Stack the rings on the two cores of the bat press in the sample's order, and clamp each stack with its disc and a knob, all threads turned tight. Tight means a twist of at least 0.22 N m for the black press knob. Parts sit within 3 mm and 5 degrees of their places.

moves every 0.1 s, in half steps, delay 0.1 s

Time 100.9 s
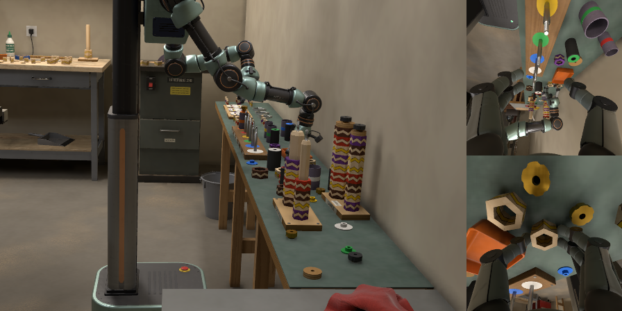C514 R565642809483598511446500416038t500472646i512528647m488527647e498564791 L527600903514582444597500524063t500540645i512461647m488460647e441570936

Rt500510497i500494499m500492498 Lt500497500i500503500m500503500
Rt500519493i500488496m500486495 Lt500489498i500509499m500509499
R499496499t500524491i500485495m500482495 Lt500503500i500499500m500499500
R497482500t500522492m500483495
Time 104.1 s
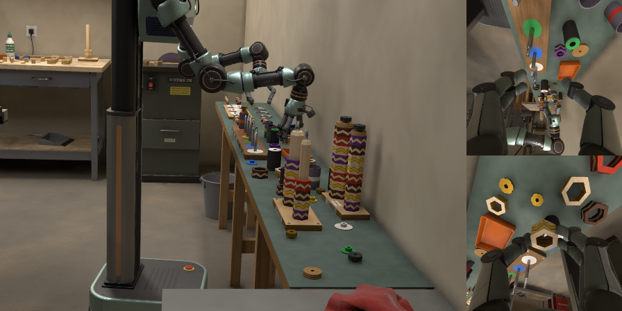C514 R557616795485598514432500426034t500474645i512526646m488525647e486565790 L535600895504582442600500507055t500537645i512465646m488465646e456570943

R486508467501458499500
R480512455501438499500
R481512453500428497500
R482512454500422497500
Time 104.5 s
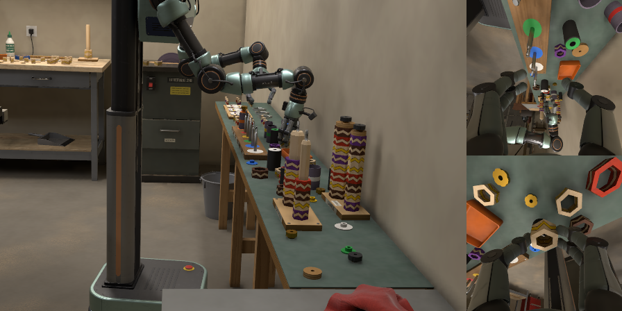C514 R554619789483598510459502409034t500474645i512526646m488525647e485566788 L535600895504582442600500507055t500537645i512465646m488465646e456570943

R483510458500420497500
R483508464500422497500
R482506463500420497500
R484504465499420496500
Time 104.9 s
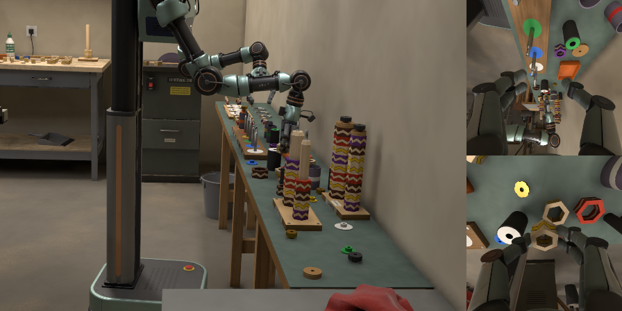C514 R551621780482598499514502401034t500474645i512526646m488525647e482567786 L535600895504582442600500507055t500537645i512465646m488465646e456570943

R484504468497420497500
R484504471497422497500
R483504470499420499500
R484504471499420499500
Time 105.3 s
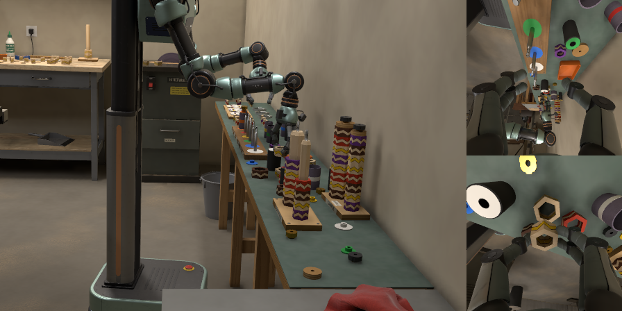C514 R548622773488599489565500424034t500474645i512526646m488525647e477570785 L535600895504582442600500507055t500537645i512465646m488465646e456570943

R484502471499420499500
R484502471497420497500
R484502471497420497500
R484504471499422499500
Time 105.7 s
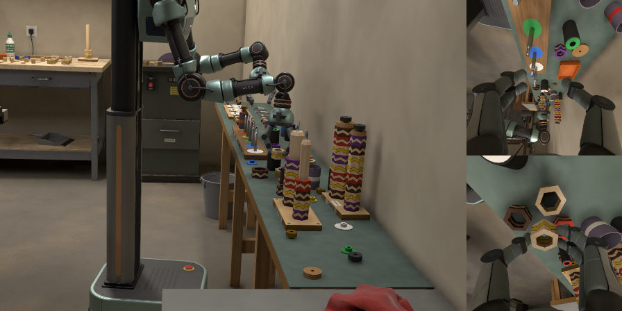C514 R545623768496599484594498465034t500474645i512526646m488525647e469573783 L535600895504582442600500507055t500537645i512465646m488465646e456570943

R483504470499420499500
R483504470497420497500
R483504470497420497500
R484504468499420499500
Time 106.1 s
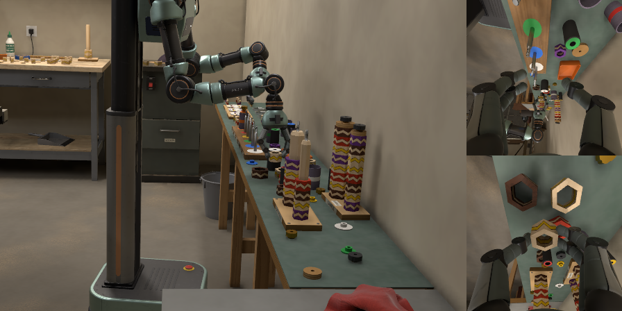C514 R542624762507598483598497520034t500474645i512526646m488525647e459575777 L535600895504582442600500507055t500537645i512465646m488465646e456570943

R484506468499422499500
R483506467497420497500
R483506467497422497500
R483508467499422499500
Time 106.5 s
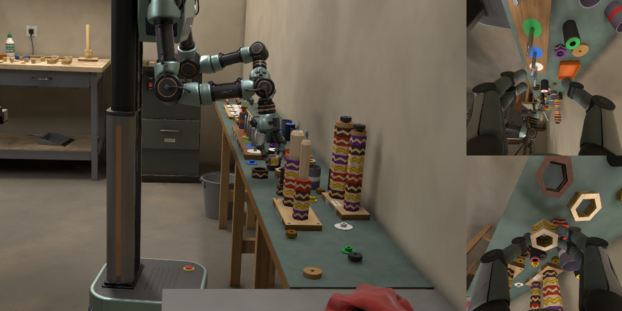C514 R539626755518598489566496575034t500474645i512526646m488525647e450574766 L535600894504582442600500507055t500537645i512465646m488465646e457570943

R483510467497420500500
R484510465497422500500
R484512465497422500500
R484514465497420500500t500520493
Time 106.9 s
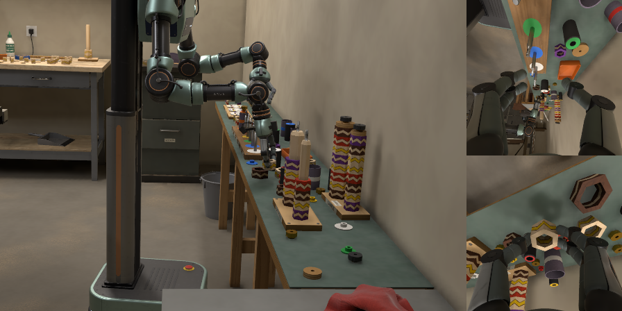C514 R536628748521598499516498599034t500474645i512526646m488525647e444570754 L535600894504582442600500507055t500537645i512465646m488465646e457570942

R483516467497420500500
R484516471497426500500
R488516475497432500500
R492514483499440501500
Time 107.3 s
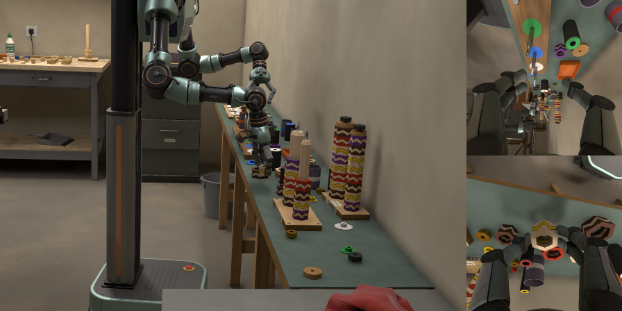C514 R533632742519598508463499593034t500474645i512526646m488525647e443565745 L535600894504582443600500507055t500537645i512465646m488465646e457570942

R496514490499452501500
R497524497499466501500
R497534500500478500500
R497538500
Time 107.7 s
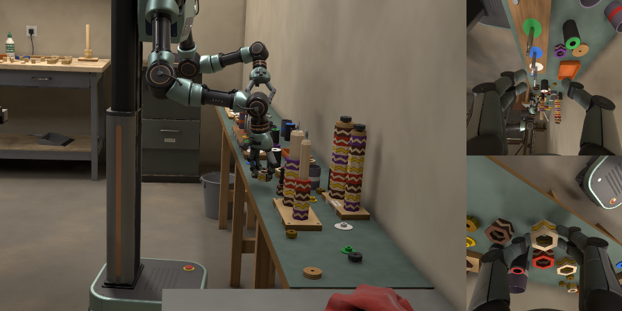C514 R532637740515598513436499577034t500474645i512526646m488525647e446564745 L535600894504582443600500507055t500537645i512465646m488465646e457570942

R497532500499496499500
R497518500
hold
hold
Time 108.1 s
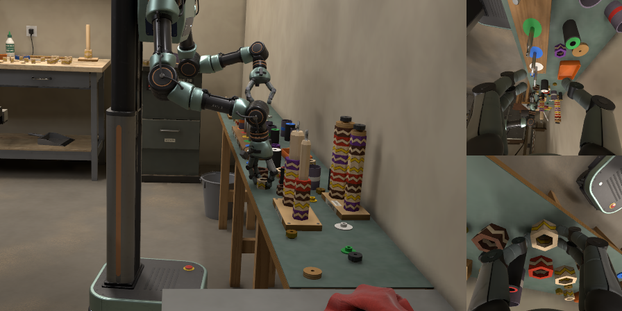C514 R532642740515598514433500574034t500474645i512526646m488525647e448566748 L535600894504582443600500507055t500537645i512465646m488465646e457570942

hold
R499502501t500516495i500487496m500487496
Rt500505499i500496499m500496499
Rt500499500i500501500m500501500
R497500500t500498500i500502500m500502500
R497500500504500496500t500497500i500503500m500503500
R497498500510500490500t500496500i500504500m500504500
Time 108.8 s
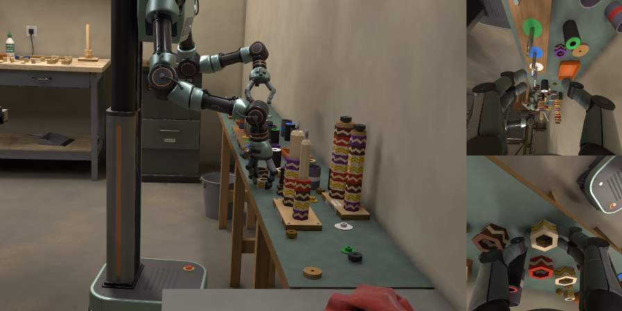C514 R532642740515598513433500574038t500472645i512527646m488527647e448566748 L535600894504582443600500507055t500537645i512465646m488465646e457570942

R496498498515500484500t500491500i500508500m500509500
R494498497518502478500m500507500
R493500495521502475500
R494500497522500477500t500498500
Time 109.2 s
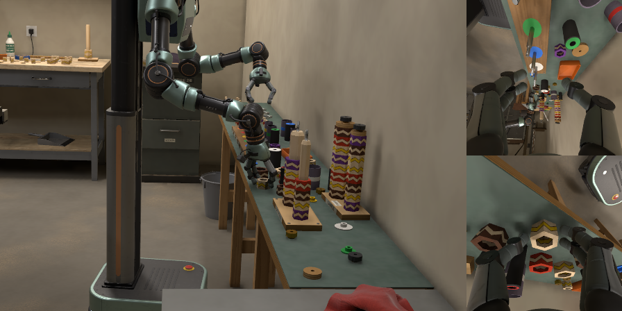C514 R532642740525594522433500575051t500465645i512534646m488534647e443564744 L535600894504582443600500507055t500537645i512465646m488465646e457570942

R496500496521500478500m500501500
R497498497516500482500
R497498500512500486500
R496500501509500489500
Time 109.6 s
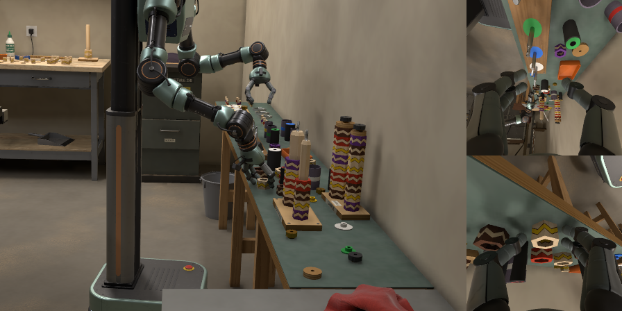C514 R532642739539585535434500575055t500463645i512536646m488535647e439561740 L535600894504582443600500507055t500537645i512465646m488465646e457570942

hold
hold
hold
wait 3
R500496503
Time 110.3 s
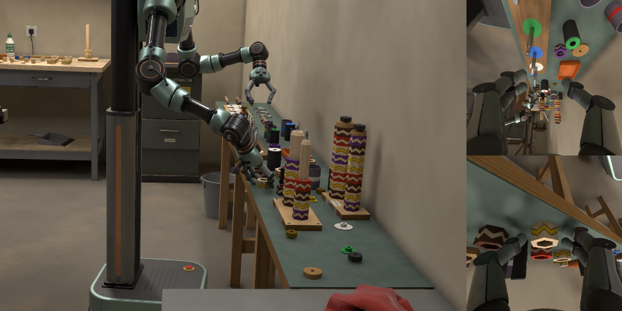C514 R532643739543582538434500575055t500463645i512536646m488535647e438561740 L535600894504582443600500507055t500537645i512465646m488465646e457570942

hold
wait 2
R499498501500502500500t500508500i500492500m500492500
Rt500512500i500488500m500488500
Rt500512500m500488500
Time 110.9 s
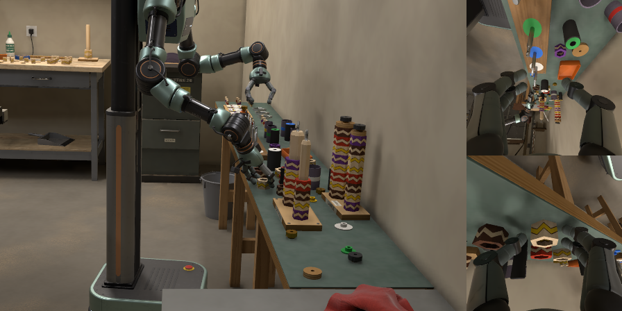C514 R532642740543582538434500575053t500464645i512535646m488535647e438561740 L535600894504582443600500507055t500537645i512465646m488465646e457570942

R497498500t500503500i500498500m500497500
Rt500511497i500492498m500491498
Rt500521492i500485495m500484495
Rt500526490i500480494m500480493
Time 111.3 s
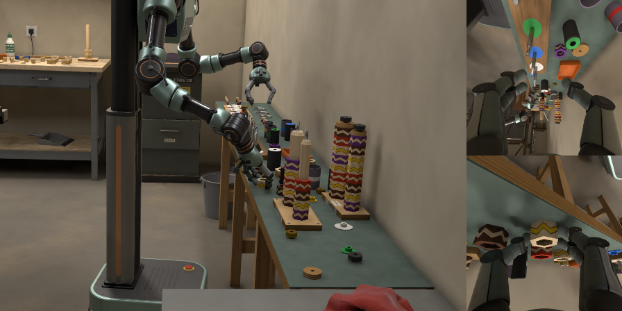C514 R532642740543582538434500575036t500473645i512526646m488526647e438561740 L535600894504582443600500507055t500537645i512465646m488465646e457570942

R499494501t500524490
R499478501t500524491i500480494m500480493
R499454499m500480494
R506428492499506499500i500481494
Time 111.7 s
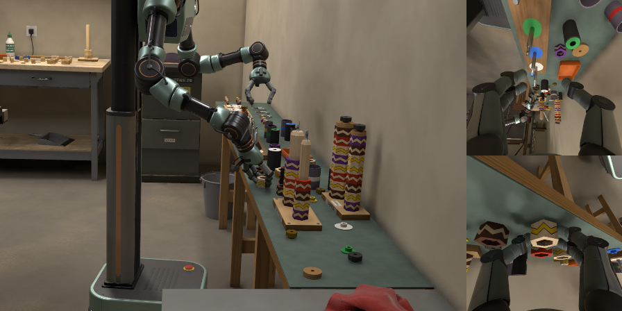C514 R532640739543582537434500575034t500474645i512526646m488525646e437560739 L535600894504582443600500507055t500537645i512465646m488465646e457570942

R518410484497510500500
R529402473497514500500
R540404463497516500500
R544408456497518500500
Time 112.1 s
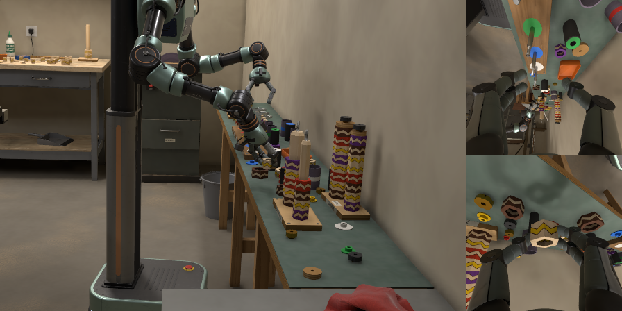C514 R536622735546583532440502580034t500474645i512526646m488525646e435551730 L535600894504582443600500507055t500537645i512465646m488465646e457570942

R544412454497518500500t500523492i500482495m500481494
R542414448497520500500
R542416445499522499500
R539416442499524499500
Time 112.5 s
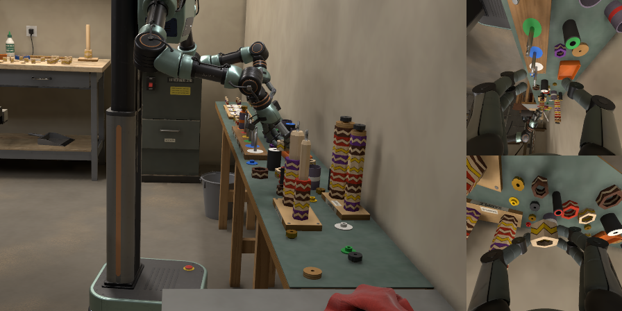C514 R546604724549584524452503588034t500474645i512526646m488525646e439540721 L535600894504582443600500507055t500537645i512465646m488465646e457570942

R538418438499526499500
R534422436499528499500
R531422430497530497500t500522492
R524428426499532499500m500482494
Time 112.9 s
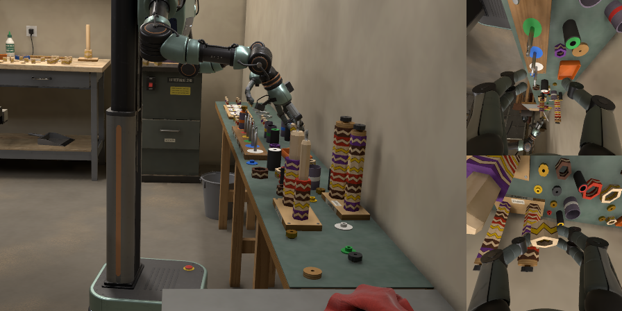C514 R554588710554583514470504595034t500474645i512526646m488525646e444532717 L535600894504582443600500507055t500537645i512465646m488465646e457570942

R519432420499536499500
R511442421500538497500
R504452422500538497500
R499464419500538497500
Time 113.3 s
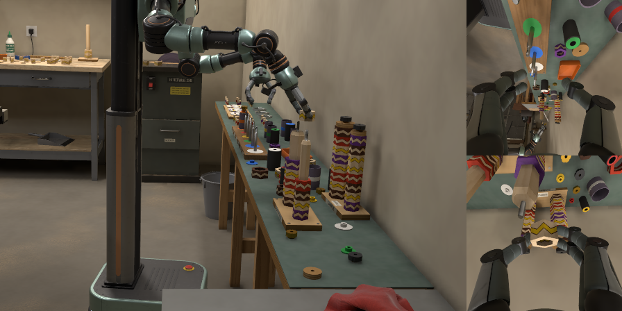C514 R558575693556583499495504600034t500474645i512526646m488525646e447526714 L535600894504582443600500507055t500537645i512465646m488465646e457570942

R493472416500538497500
R488484413503538497500
R485492410503538497500
R483502414503534497500
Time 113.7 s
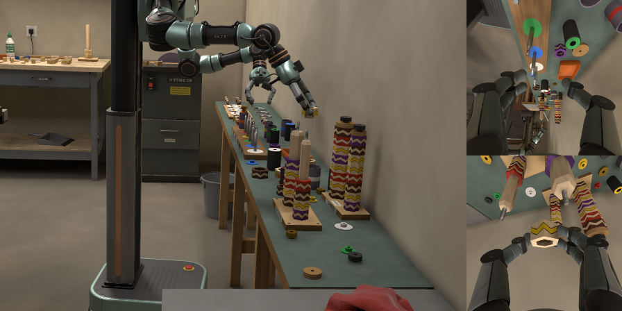C514 R556570675555582486522502598034t500474645i512526646m488525646e449524714 L535600894504582443600500507055t500537645i512465646m488465646e457570943

R483504420501530499500
R485506440501522499500
R489504459500514500500
R492502480500508500500
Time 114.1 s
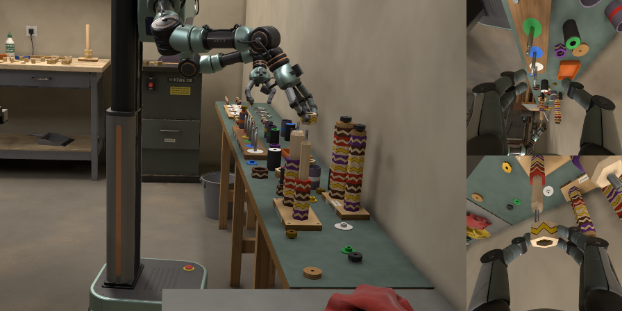C514 R553572659553582477540500592034t500474645i512526646m488525646e454526715 L535600894504582443600500507055t500537645i512465646m488465646e457570943

hold
R497496503
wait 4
R497494503
hold
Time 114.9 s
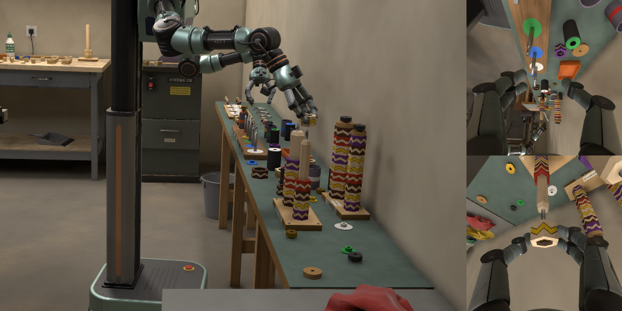C514 R553572657552582476542500591034t500474645i512526646m488525646e456527716 L535600894504582443600500507055t500537645i512465646m488465646e457570943

hold
hold
R499522501501500501500
R499546501503500503500
